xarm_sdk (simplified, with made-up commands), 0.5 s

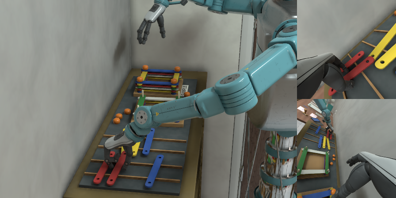R 524 -211 282, 1 0 -100, 64 77 0, 96, tips 15 -12 123, 21 106 124, 4 106 125. L 572 367 31, 0 -5 -100, -100 6 0, 15, tips 15 -26 124, 15 -69 125, 7 -43 74. Base. Camera 317 1619 834, 11 -91 -41, -99 -12 -1
right.set_servo_cartesian([523.7, -210.6, 281.7, 179.8, 0.2, 140.0])
right.set_gripper_position(850)
right.move_thumb(15.0, -12.0, 123.1)
right.move_index(21.2, 105.6, 124.3)
right.move_middle(4.1, 106.3, 125.3)
left.set_servo_cartesian([572.2, 367.3, 31.5, -179.8, -2.6, -93.2])
left.set_gripper_position(137)
left.move_thumb(14.8, -25.6, 124.0)
left.move_index(15.2, -68.7, 125.0)
left.move_middle(6.7, -43.3, 73.8)
base.move(0.0, 0.0, 0.0)

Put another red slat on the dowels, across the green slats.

right.set_servo_cartesian([523.9, -210.8, 281.8, 179.8, 0.2, 140.0])
left.set_servo_cartesian([571.8, 366.9, 31.3, -180.0, -2.8, -96.9])
left.set_gripper_position(86)
left.move_thumb(14.8, -29.5, 124.0)
left.move_index(15.2, -64.7, 125.0)
left.move_middle(6.6, -42.9, 73.4)
base.move(0.0, -0.1, 0.0)
